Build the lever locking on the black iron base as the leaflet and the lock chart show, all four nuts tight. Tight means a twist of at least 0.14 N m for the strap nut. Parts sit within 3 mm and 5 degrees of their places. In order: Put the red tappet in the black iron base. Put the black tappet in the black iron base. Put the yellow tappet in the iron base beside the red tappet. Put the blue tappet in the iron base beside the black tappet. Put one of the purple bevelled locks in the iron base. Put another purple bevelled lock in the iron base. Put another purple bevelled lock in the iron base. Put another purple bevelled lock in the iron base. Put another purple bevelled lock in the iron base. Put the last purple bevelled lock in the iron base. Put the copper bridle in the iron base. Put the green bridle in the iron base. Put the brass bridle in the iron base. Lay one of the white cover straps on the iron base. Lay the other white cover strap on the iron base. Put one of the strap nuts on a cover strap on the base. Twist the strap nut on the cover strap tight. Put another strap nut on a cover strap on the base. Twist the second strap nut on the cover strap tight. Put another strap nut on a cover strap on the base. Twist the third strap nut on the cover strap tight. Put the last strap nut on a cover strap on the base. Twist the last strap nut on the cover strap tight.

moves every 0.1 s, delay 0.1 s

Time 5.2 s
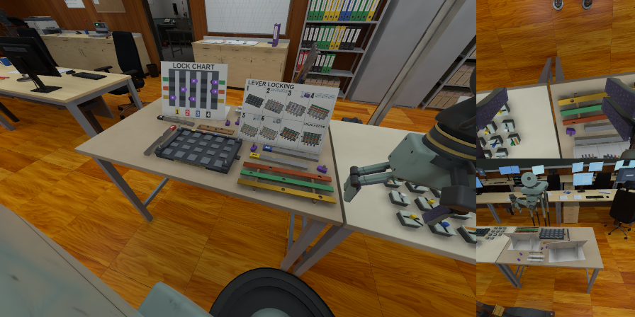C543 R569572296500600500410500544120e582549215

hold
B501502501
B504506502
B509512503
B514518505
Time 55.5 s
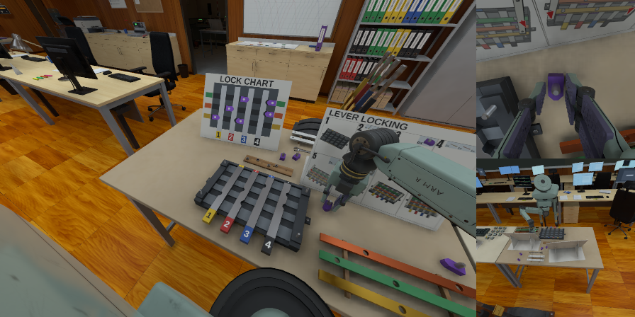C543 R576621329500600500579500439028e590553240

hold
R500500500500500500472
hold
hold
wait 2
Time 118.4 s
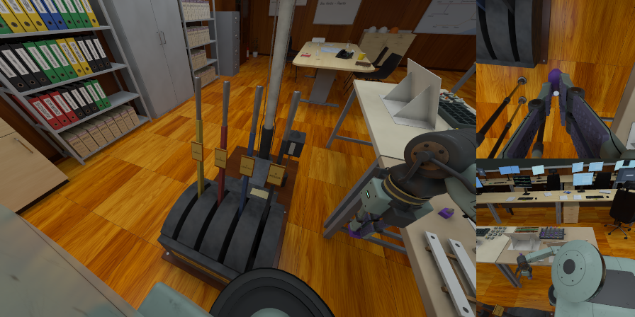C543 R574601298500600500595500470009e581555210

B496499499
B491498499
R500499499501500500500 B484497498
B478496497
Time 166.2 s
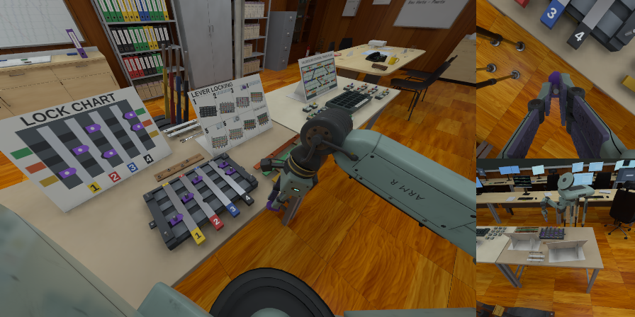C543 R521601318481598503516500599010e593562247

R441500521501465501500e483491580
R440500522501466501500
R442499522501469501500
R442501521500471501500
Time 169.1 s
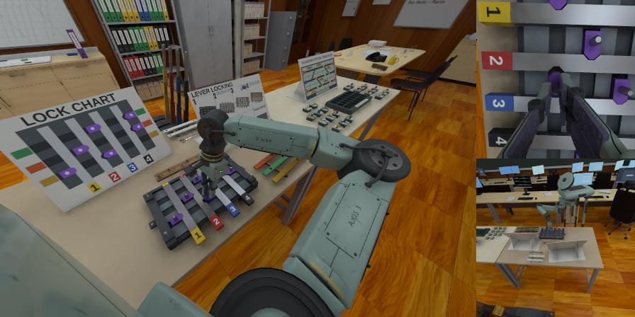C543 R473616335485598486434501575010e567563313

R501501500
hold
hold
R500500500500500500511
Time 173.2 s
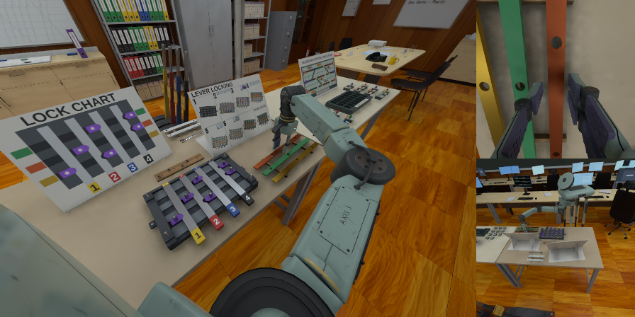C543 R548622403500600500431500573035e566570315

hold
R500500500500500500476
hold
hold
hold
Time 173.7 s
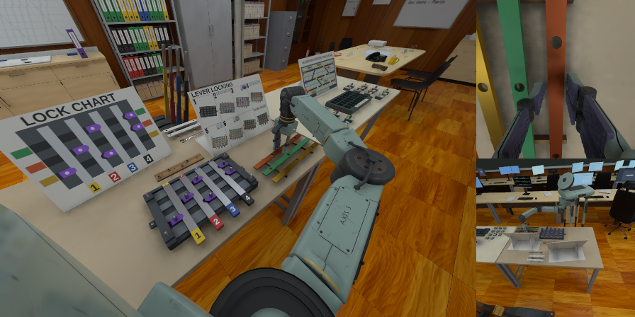C543 R548622403500600500431500573027e566571315

hold
hold
hold
hold
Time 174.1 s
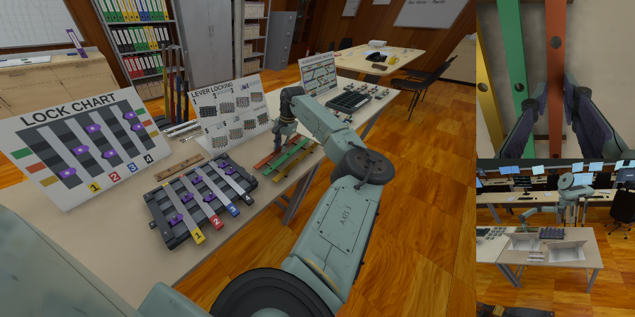C543 R548622403500600500431500573022e566571315

hold
hold
R500491500
R500480500
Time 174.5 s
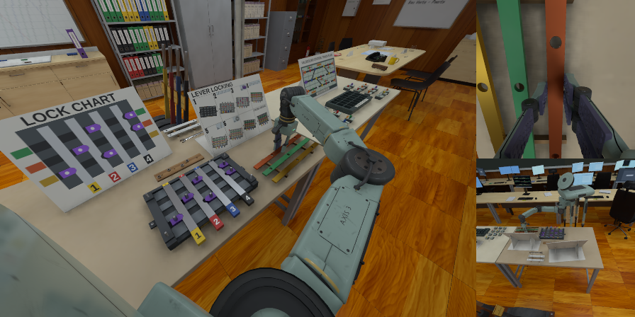C543 R548622403500600500431500573021e566571315

R498462499
R493450495
R479454485
R464469475
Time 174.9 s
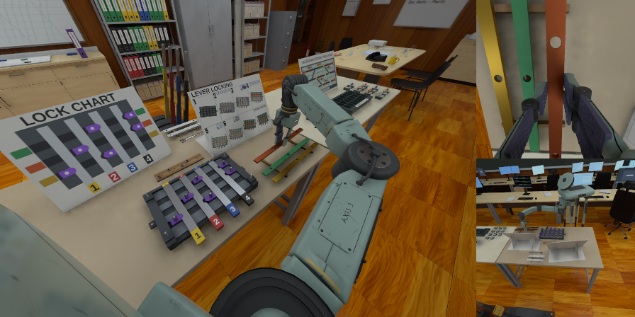C543 R547609402500600500432500573021e565564315

R454485467500501500500
R450494464
R450499463499501501500
R448499463
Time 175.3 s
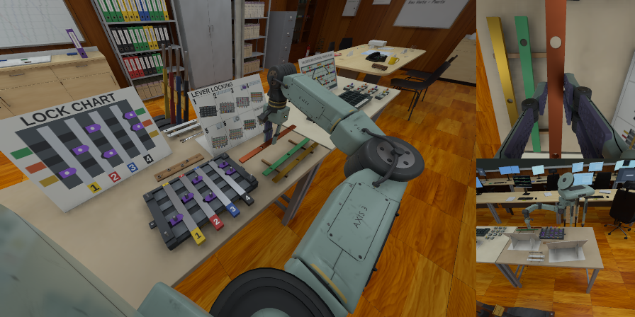C543 R529601390501600501433500574021e568559310

R448499463499501501500
R448498463
R448498463499501501500
R448499463
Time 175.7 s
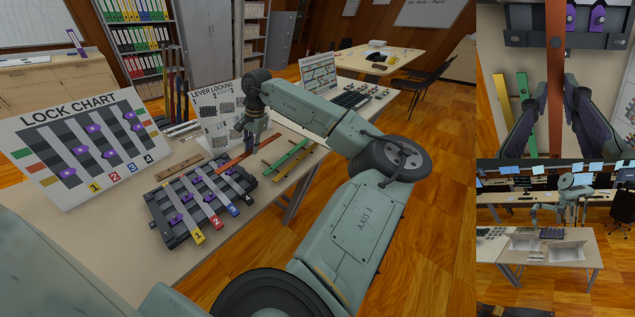C543 R508601375501600501434500575021e568557309

R449499463500501501500
R449499464
R448498463
R449500464499500500500
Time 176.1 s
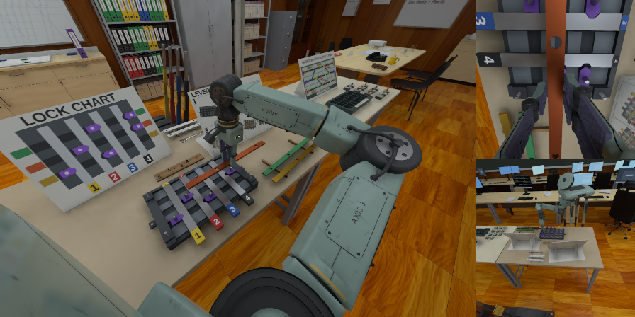C543 R487601359500600501435499576021e563554313

R451507465
R458515470
R474520481
R487521491
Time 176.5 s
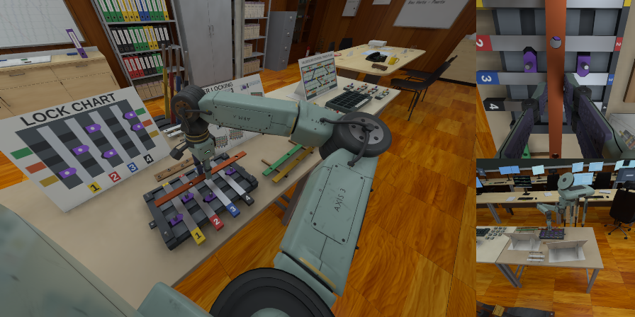C543 R467605345501600501435500576021e553551320

R496513498500501501500
hold
R500499500
hold
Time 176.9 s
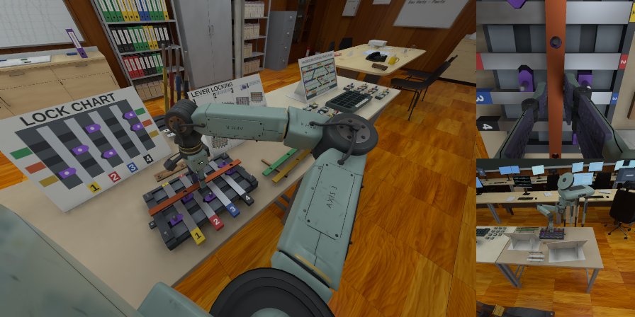C543 R464611343500600500436500577021e551553322

hold
hold
hold
R499500499
R499502499
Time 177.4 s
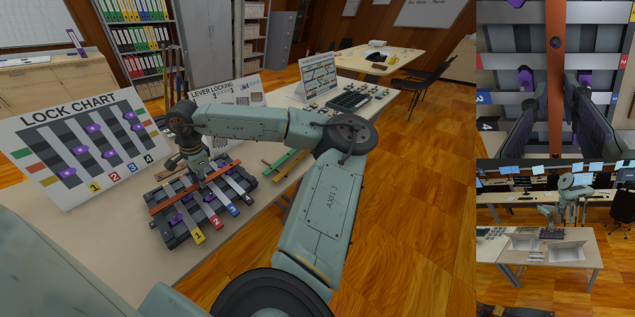C543 R464611343500600500436500577021e552553322

R499503499
R500503500
R500504500
R500504500
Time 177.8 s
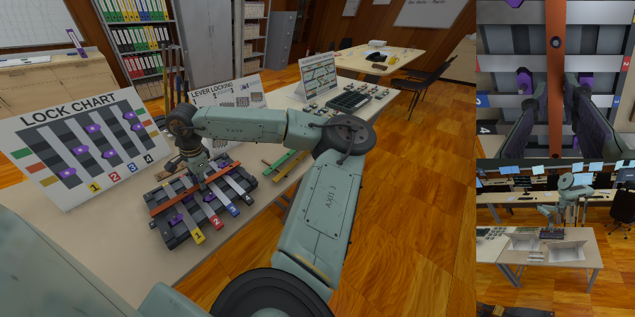C543 R463613343500600500436500577021e551554322

R500504500
R501503500
R501504500
R500503500
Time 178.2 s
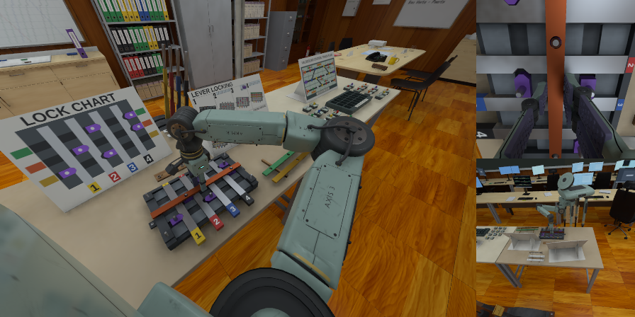C543 R464616343500600500436500577021e552555323

R500503500
R500502500
hold
R500499500500500500500
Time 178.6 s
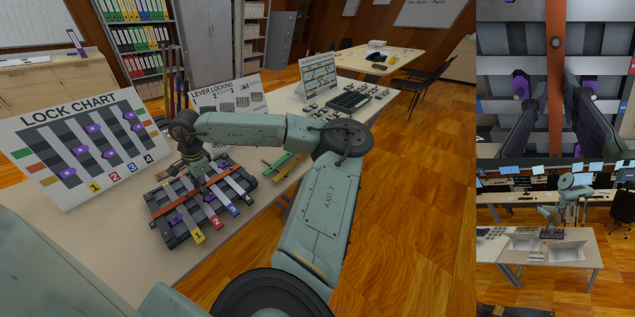C543 R463617343500600500436500577021e552556323

hold
hold
R500501499500500500510
R500500500
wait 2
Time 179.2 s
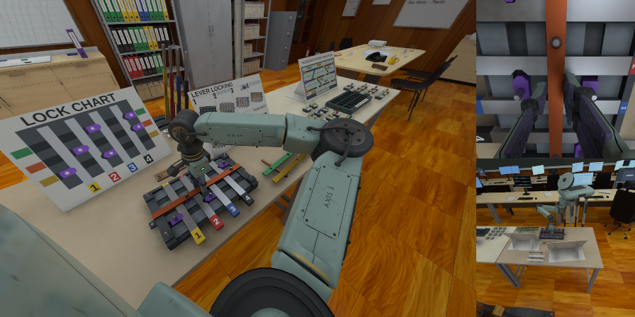C543 R464617343500600500436500577026e552556323

hold
hold
R500494499
R500484499
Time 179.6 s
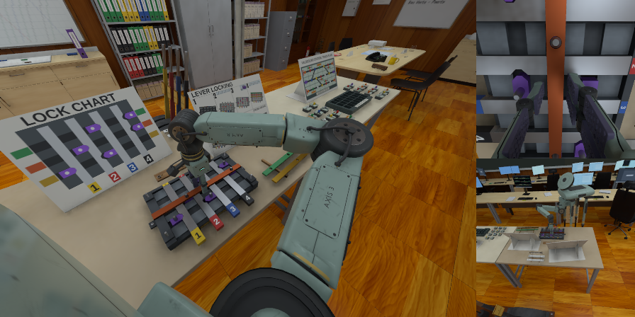C543 R464617343500600500436500577032e552556323

R505472503500500500503
R515463509
R529465517
R544480525500499500500
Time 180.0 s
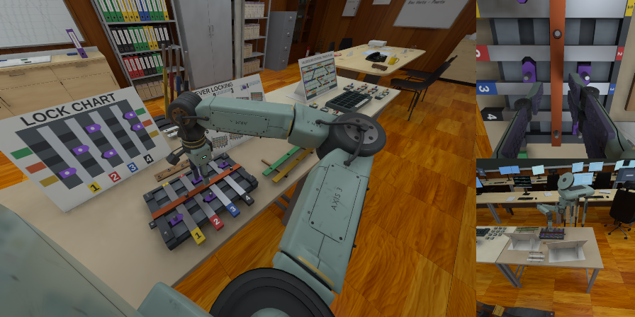C543 R468605345500600500436500577035e553552320

R553494530
R556500531
R555500531500499499500
R555501531500498499500
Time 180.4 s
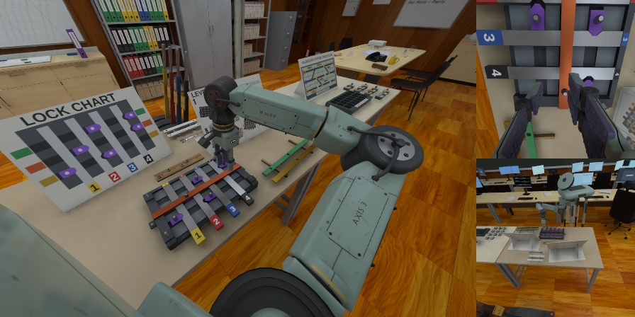C543 R489601357499600500435500576035e564554312

R554501531
R555501531
R555501531501499499500
R555501531501498499500
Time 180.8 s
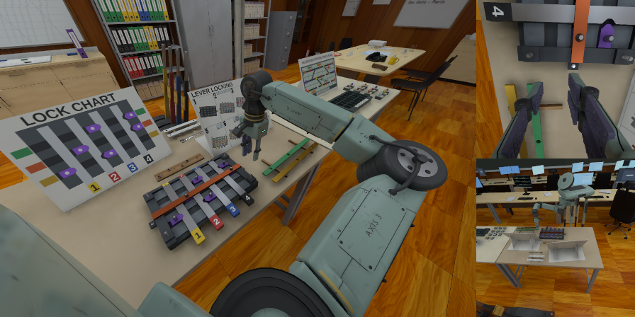C543 R512601370500600500434500575035e572558306

R554500531
R554500531500499500500
R555501532
R553501531501499499500
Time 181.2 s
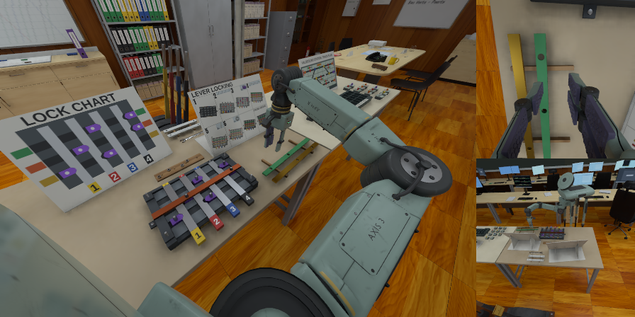C543 R535601383499600499432500573035e574560304

R550509528
R540524523501499499500
R528533516
R512532508
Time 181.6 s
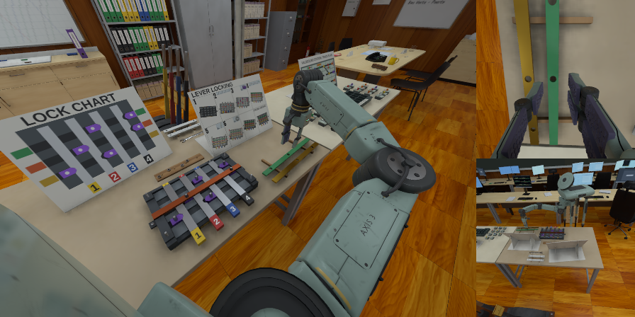C543 R555608394499600499431500573035e572563307

R502522503
R499511501
hold
hold
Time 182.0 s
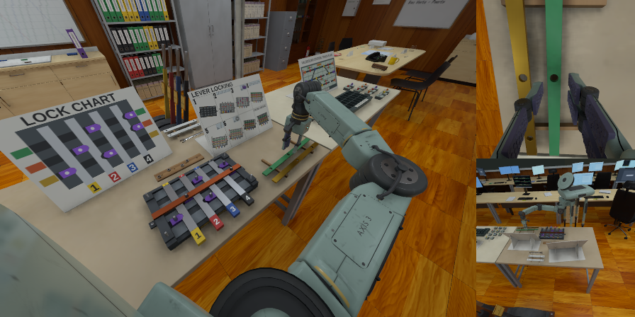C543 R556615395500600500431500573035e573568307

R501508499
R502515499
R501518499
R500514500
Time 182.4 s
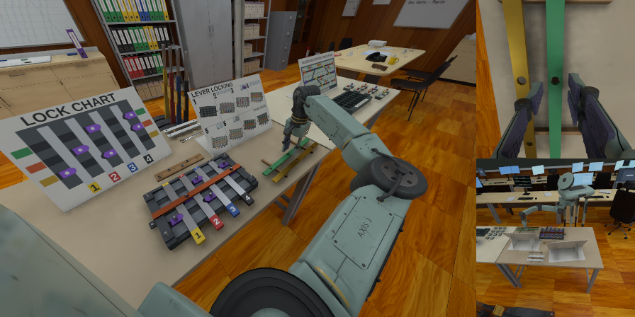C543 R557619395500600500431500573035e574569307

R500508500
hold
hold
hold
R500500500500500500476
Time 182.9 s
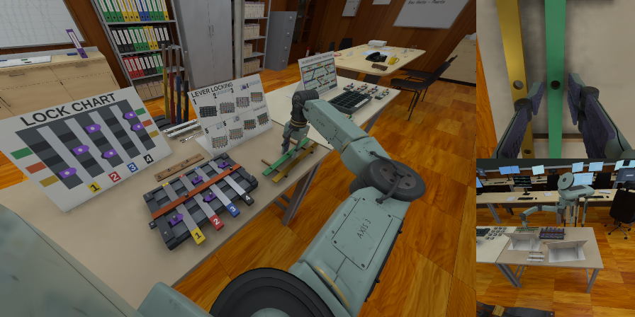C543 R557622395500600500431500573035e574571306

hold
hold
hold
hold
